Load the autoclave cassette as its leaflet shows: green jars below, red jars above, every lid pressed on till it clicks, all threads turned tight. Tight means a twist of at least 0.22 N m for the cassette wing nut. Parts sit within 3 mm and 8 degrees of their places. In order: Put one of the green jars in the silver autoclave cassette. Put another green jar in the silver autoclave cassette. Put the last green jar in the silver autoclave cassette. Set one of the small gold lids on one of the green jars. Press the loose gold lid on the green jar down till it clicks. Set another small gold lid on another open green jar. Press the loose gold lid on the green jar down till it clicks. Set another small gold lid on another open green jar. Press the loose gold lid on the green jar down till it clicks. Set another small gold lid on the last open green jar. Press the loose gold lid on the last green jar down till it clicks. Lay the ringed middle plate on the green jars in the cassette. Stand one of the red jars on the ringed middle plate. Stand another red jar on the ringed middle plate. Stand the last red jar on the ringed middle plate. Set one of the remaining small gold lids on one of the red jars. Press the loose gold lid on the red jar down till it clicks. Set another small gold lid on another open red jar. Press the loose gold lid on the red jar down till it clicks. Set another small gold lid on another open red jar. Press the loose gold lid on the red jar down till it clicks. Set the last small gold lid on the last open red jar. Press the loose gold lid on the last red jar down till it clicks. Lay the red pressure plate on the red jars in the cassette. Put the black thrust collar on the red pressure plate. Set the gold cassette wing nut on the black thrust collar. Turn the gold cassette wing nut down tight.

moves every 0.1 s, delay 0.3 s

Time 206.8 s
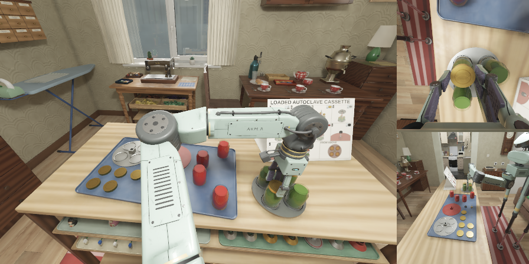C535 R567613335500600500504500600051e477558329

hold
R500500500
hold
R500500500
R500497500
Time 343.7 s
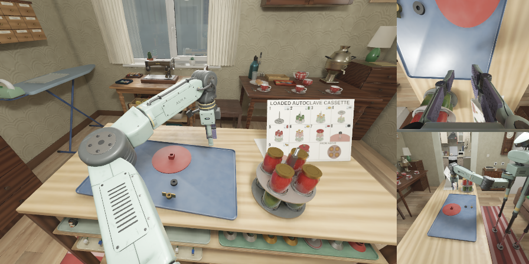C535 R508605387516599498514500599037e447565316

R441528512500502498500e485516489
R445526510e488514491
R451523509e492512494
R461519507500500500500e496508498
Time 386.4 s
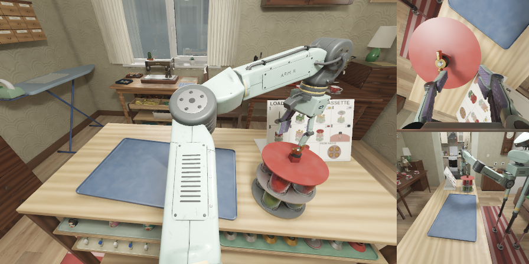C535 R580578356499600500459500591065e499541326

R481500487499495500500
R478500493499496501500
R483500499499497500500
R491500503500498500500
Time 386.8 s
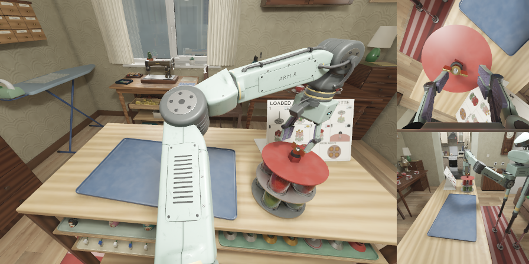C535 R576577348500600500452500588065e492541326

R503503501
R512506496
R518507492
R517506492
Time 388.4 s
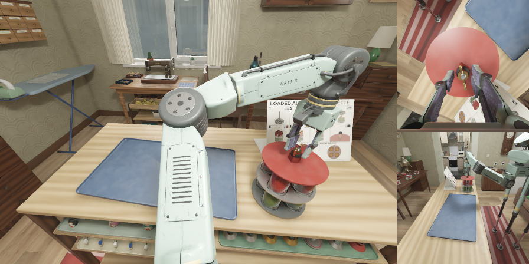C535 R579581345500600500449500586028e493543327

hold
hold
hold
R500500500500520500500e500504502
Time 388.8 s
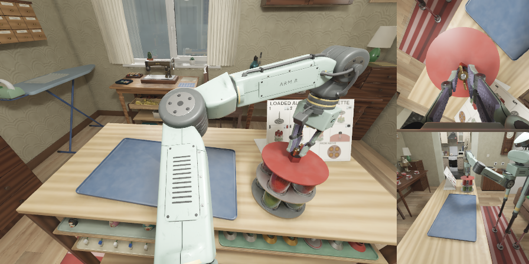C535 R579581345500600500449500586020e493543327

R500500500500541500500
R500500500500549500500e502513506
R500500500500549500500
R500500501500549500500e504513506
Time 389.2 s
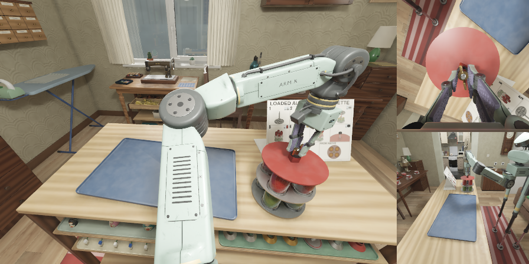C535 R579581345500600500476500597020e494545328

R500500501500547500500
R500500501500544500500e503510504
R500499501500538500500e500500500
R500499501500530500500e498492497
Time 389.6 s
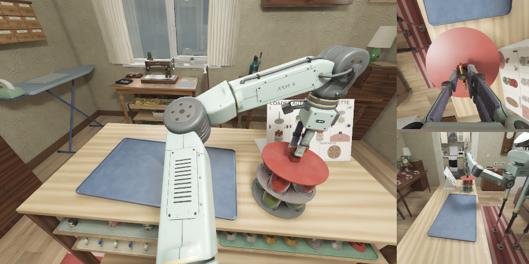C535 R579581345500600500547500588020e495551330

R500499501500522500500
R501499500500512500500
hold
hold
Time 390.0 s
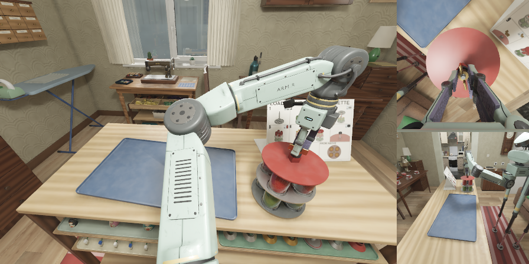C535 R578581345500600500581500559020e495550330

hold
R501499500500514500500e500501500
R501499500500528500500
R501499500500528500500e501502501
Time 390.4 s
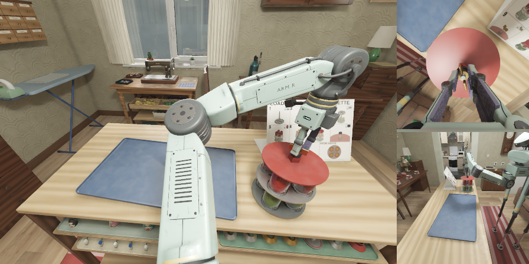C535 R578581345500600500583500555020e495551330

R501499500500521499500e497492497
R501499500500511499500
R501499500500504500500
hold
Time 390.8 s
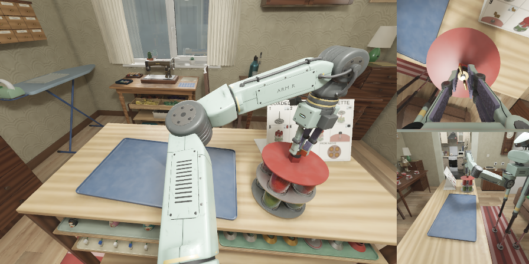C535 R578581345500600500598500522020e495550330

hold
R501499500500514500500e500501500
R501499500500528500500
R501499500500528500500
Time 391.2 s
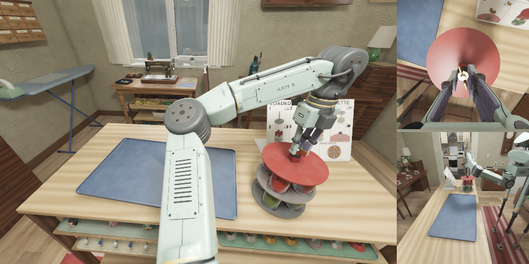C535 R578581345500600500598500519020e495550330

R501499500500521500500e501503501
R501499500500512500500
hold
hold
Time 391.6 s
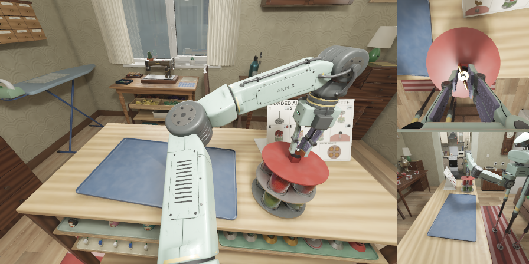C535 R578581345500600500599500483020e496552331

hold
R501499500500511499500e497492497
R501499500500520499500e497490496
R501499500500520500500
R501499500500515500500
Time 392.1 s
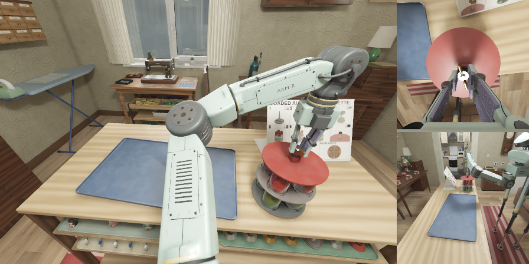C535 R578581345500600500597500478020e495551330

R501499500500509500500
hold
hold
R501499500500510500500
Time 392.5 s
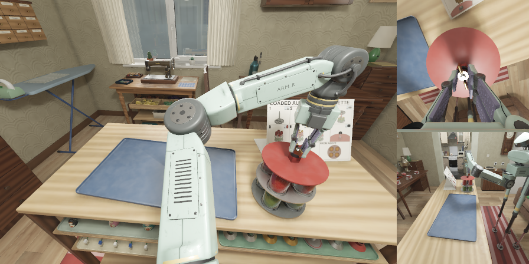C535 R578581345500600500589500454020e495550330

R501499500500520500500e500503501
R501499500500520500500
R501499500500515500500
R501499500500509500500
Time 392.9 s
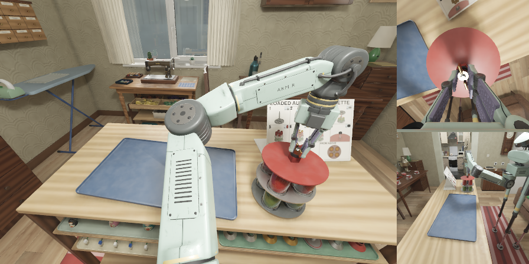C535 R578581345500600500583500445020e495551331

hold
hold
hold
R501499500500511500500
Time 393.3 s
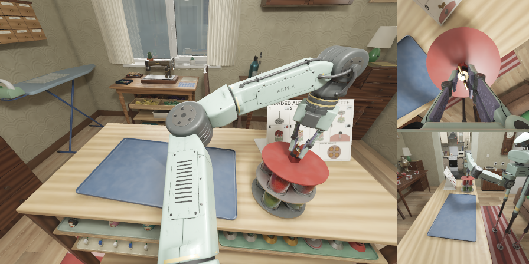C535 R578581345499600500572500431020e496552331

R501499500500520500500e499497499
R501499499500520500500e496490496
R500499499500515500500
R500499500500510500500
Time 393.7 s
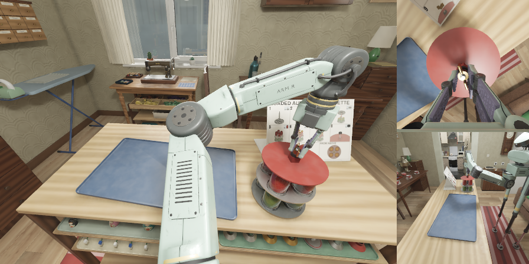C535 R578581345499600500565500424020e496552331

hold
hold
hold
hold
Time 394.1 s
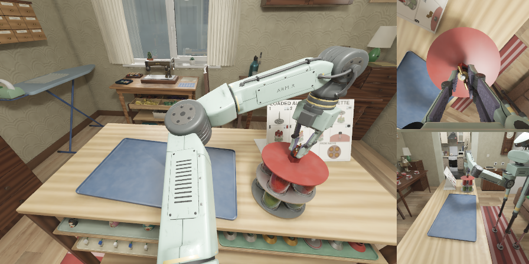C535 R578581345500600500551500414020e495551330

hold
R500498499
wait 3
R500498499500509500500e500499499
R500498499500516500500
R500498500499516500500
R499498500499513500500
R499498500500509500500
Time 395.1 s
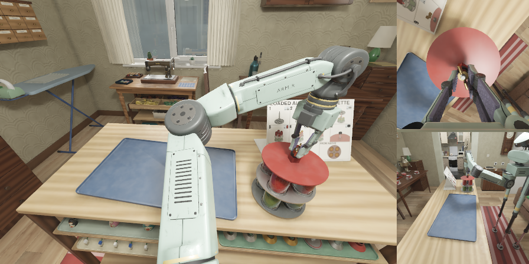C535 R579580345500600500545500411021e495551330

hold
hold
R498499500500503501526
hold
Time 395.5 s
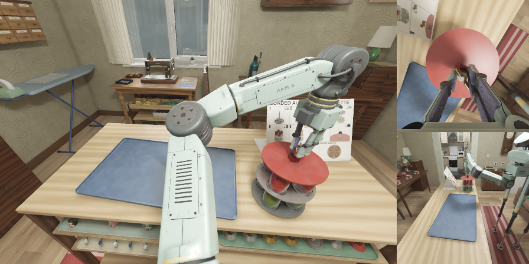C535 R579580345501600500533500406024e495552331

R498499501
hold
hold
hold
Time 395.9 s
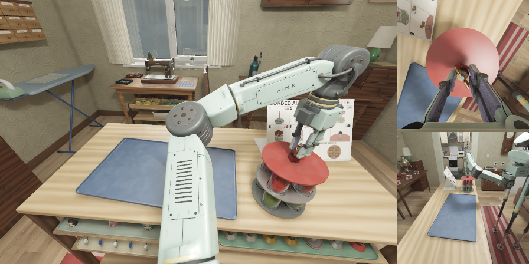C535 R579580345500600500532500405034e496552331

R500499500
R500493500
R500486499
R497482498e500488496
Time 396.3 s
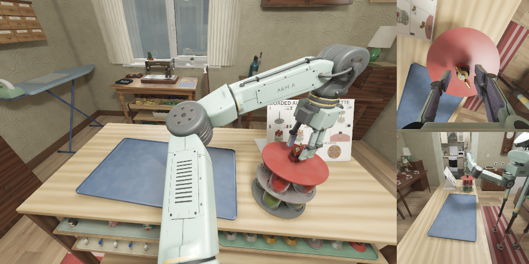C535 R579580345500600500531500405050e496552331

R492481497e496488495
R480484493e483492495
R468488487e470497495
R457492483e460501494
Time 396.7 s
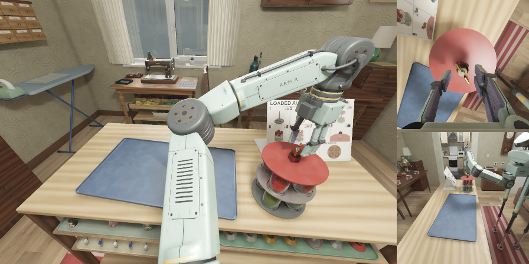C535 R578574344500600500531500405050e496548329

R451496480e454505492
R451500480e454507490
R454502482e458508489
R465502486e468507490
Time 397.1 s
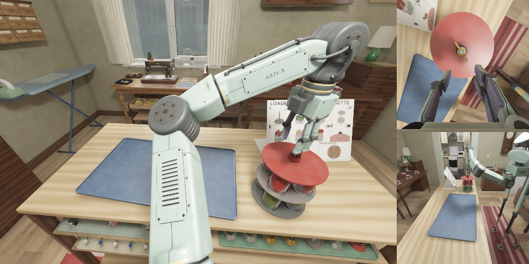C535 R563569338500600501531501405050e480548327

R477502490e479504492
R489502495
hold
hold
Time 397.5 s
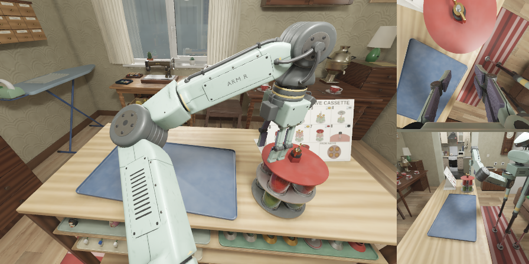C535 R546570331501600501531501405050e465551322

hold
hold
hold
R500501500
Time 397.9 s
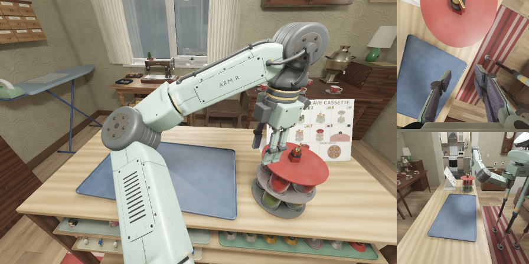C535 R544570330500600500531500405050e464551322

hold
hold
hold
hold
hold
